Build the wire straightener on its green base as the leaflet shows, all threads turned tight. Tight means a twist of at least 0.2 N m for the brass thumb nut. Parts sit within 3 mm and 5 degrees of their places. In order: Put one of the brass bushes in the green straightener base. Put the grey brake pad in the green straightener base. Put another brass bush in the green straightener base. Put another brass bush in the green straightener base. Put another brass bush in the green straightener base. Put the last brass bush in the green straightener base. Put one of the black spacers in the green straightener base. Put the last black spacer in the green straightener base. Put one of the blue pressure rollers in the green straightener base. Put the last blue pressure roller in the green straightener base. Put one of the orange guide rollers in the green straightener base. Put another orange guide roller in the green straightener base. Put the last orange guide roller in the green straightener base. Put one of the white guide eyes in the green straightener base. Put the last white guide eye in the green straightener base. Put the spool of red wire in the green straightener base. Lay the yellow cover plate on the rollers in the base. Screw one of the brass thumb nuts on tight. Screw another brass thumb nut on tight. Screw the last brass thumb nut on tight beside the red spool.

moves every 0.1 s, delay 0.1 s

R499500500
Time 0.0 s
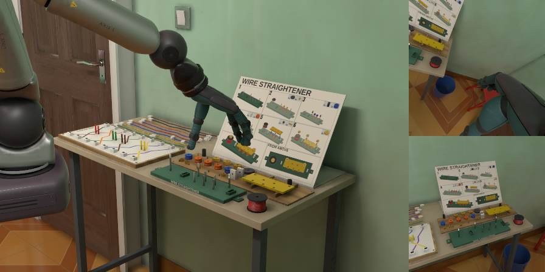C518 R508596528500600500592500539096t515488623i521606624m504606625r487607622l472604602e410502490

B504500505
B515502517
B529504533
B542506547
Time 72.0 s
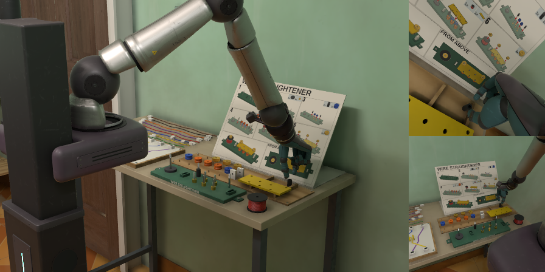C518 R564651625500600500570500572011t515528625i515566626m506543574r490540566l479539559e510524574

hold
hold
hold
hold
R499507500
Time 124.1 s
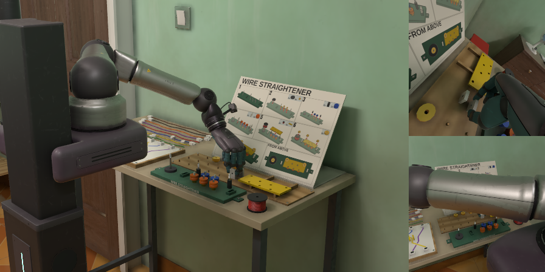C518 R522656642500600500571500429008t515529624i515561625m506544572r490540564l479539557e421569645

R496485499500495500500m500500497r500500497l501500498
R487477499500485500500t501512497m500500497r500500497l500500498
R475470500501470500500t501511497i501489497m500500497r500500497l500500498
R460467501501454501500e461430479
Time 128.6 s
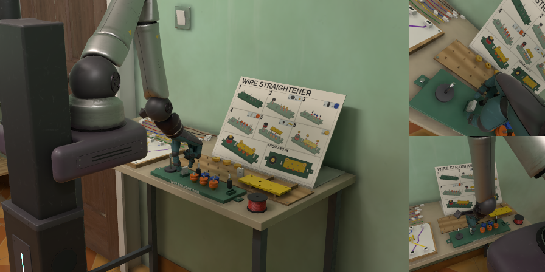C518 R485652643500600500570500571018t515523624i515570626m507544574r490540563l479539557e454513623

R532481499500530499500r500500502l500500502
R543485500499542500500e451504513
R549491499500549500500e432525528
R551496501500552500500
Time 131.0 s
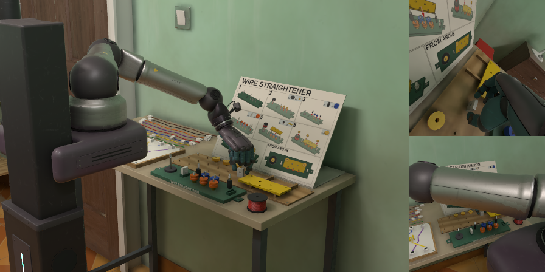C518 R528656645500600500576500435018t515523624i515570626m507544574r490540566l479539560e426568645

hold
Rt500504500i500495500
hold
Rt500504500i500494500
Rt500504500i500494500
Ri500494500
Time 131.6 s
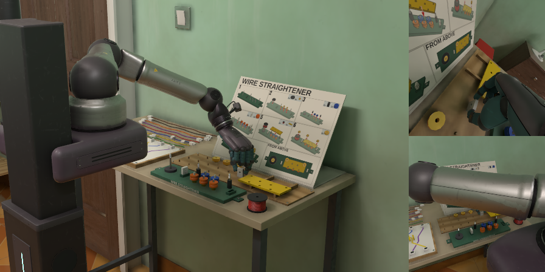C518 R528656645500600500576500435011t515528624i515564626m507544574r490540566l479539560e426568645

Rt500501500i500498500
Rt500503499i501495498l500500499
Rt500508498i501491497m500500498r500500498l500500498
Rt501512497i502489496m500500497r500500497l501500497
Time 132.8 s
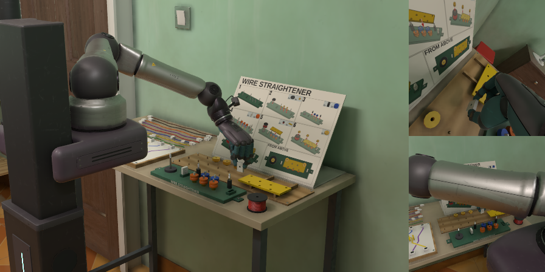C518 R528649643500600500582500443008t515529624i515561625m507544567r490540559l479540553e423558644

R491480463500459500500m500500497l500501498e534399474
R491487463499462500500r499501499
R491491467498464499500
R492492470499465499500e598411429
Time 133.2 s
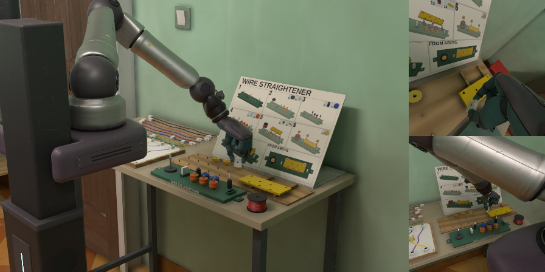C518 R525643631498600500598502482008t515529624i515561625m507544563r490542557l478541551e440525634

R493492471500463498500m500501499r500501499l500501500e596432423
R492494473502461499500e588454422
R491497473503459499500e579471424
R490505470503456500500
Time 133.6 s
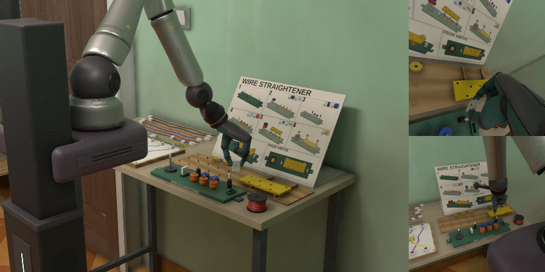C518 R523642621500600498598501522009t515529624i515561625m507545563r490543556l478542551e469507611

R489514465502453500500
R489522467502458501500
R491526475502470501500
R493522485501482501500
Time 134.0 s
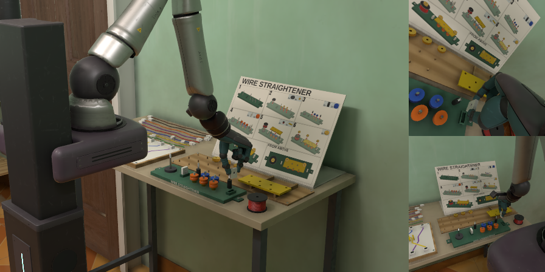C518 R520646611501600499577500564009t515529624i515561625m507545563r490543556l478542551e490509593

R496515493
R498507496
hold
R499501498500500501500
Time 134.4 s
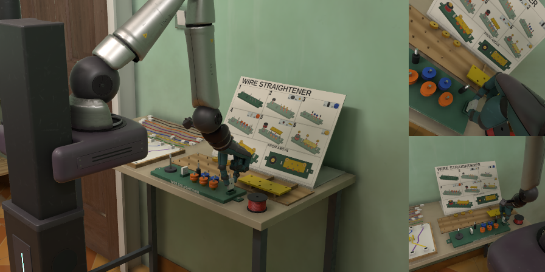C518 R519651609501600500569500572009t515529624i515561625m507545563r490543556l478542551e494512592

hold
hold
hold
R500500500500501500500
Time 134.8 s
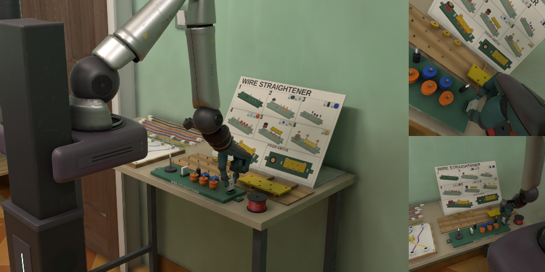C518 R519651609500600500569500572009t515529624i515561625m507545563r490543556l478542551e494512591

R501501500500502500500
R501504501
R500506500
R500507500
R500507499
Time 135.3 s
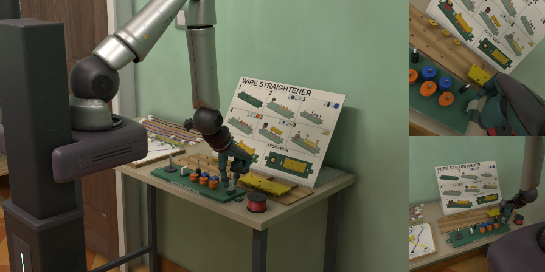C518 R519653609499600500570501571009t515529624i515561625m507545563r490543556l478542551e495514593

R499506499
hold
hold
hold
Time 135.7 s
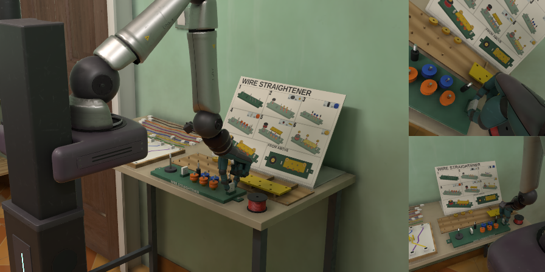C518 R520654609500600500570500571009t515529624i515561625m507545562r490543556l478542551e496516593

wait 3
R499500499
hold
hold
Rt501506499i501495499
Rt500499500i500499500
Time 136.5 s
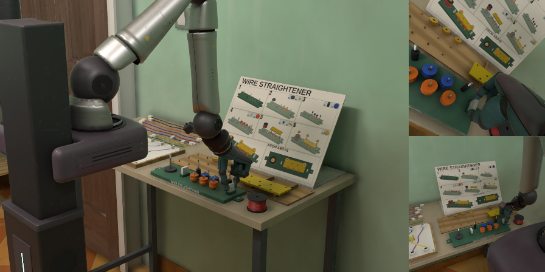C518 R519655609500600500570500571009t515529624i515562625m507545562r490543556l478542551e496516594

Rt500498500i500502500
Rt500496500i500504500
Rt500490500i500511500m500500502r500499502l500499501
Rt500479500i500523499m500497504r500497503l501498505
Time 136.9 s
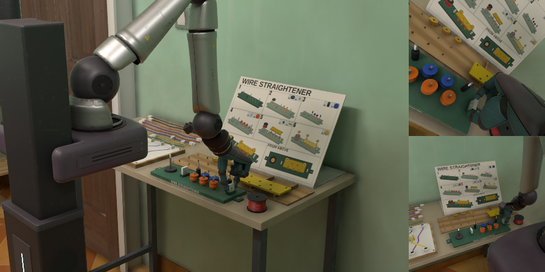C518 R519655609500600500570500571014t515526624i515566626m507545563r490543556l478542551e496516594

Rt500482500m500498507r500498506l500499503
Ri500512500m499499508r500499504l501498505
Rm499500506l501499504
Rm500501504r500500502
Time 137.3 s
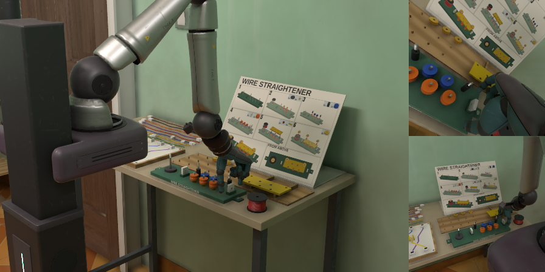C518 R519655609500600500570500571043t515507624i515587625m506543571r490540562l478540556e496516594

Rr500500502l500500502
Rr500500502
R499497500m500500501r500500502
R499494500r500500502
R501489497
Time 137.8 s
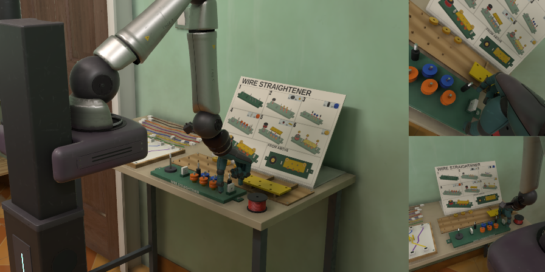C518 R519654609500600500571500571044t515506624i515587626m507544574r490540565l478539559e496515593

R506485492
R514483483
R525484472
R532489462
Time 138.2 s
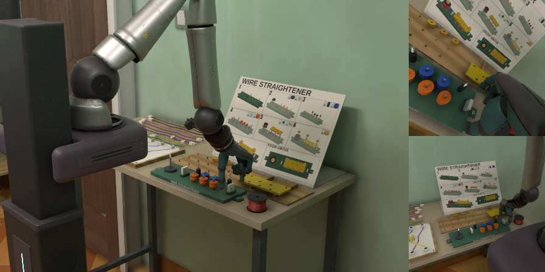C518 R522650606500600500570500571044t515506624i515587626m506544574r490540566l478539559e495511587

R537494457500499500500
R534499459
R527503467
R517505478
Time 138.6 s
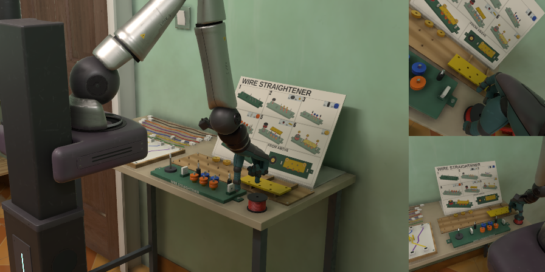C518 R533648594500600500570500571044t515506624i515587626m506544574r490540566l478539559e500511574

R509504488
hold
hold
hold
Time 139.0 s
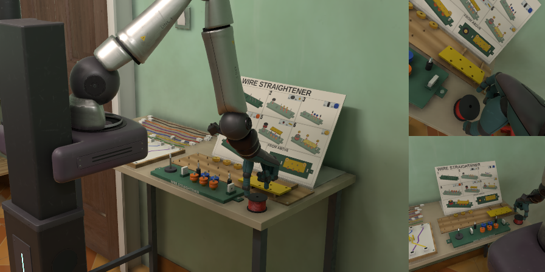C518 R537649590499600500570501572044t515506624i515587626m506544574r490540566l478539559e501512571

hold
R500506500
R500512500
R500515500
R500514500
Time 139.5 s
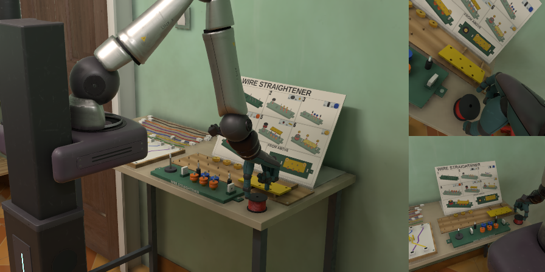C518 R537652590499600500570501572044t515506624i515587626m506544574r490540566l478539559e503515572

R499510499
R499505499501500499500
hold
hold
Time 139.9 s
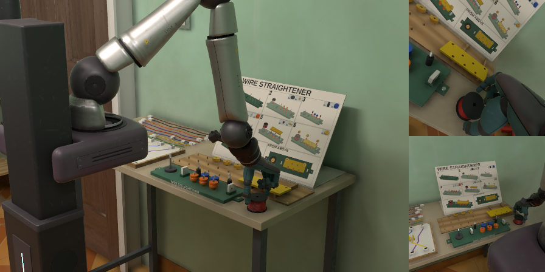C518 R537655590500600500570500572044t515506624i515587626m506544574r490540566l478539559e505517573

hold
hold
Rt500505500i500497500
hold
Rt500505500i500497500
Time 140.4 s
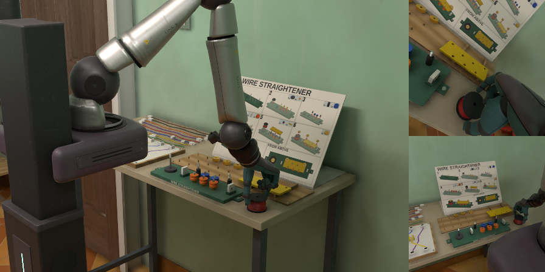C518 R537655590500600501570500572041t515509624i515586626m506544574r490540566l478539559e505517573

Rt500504500i500497500
Ri500496500
R500499500t500503500i500496500
Rt500504500i500496500
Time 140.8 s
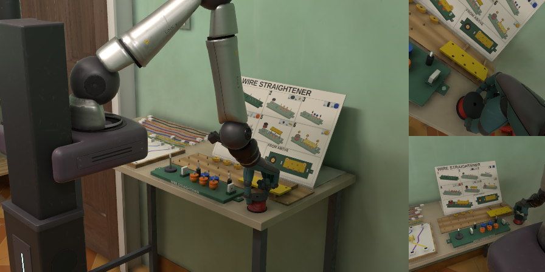C518 R537655590500600501570500572034t515513624i515582626m506544574r490540566l478539559e505517573

Rt500499500i500495500
Rt500504500
Rt501510499i501491499m500500497r500501498l501500498
Rt501516498i501487498r500500497
Rm500500497r500500497l501500497
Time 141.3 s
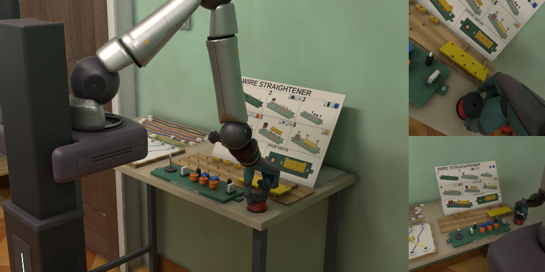C518 R537655590500600501570500572032t515514624i515579626m506544573r490540565l479539558e505517573

R499497500t501516498i501485498m500500497r500500497
R499492500m500500497r500500497l500500498
R495485503m500500497r500500497l500500498
R489476509
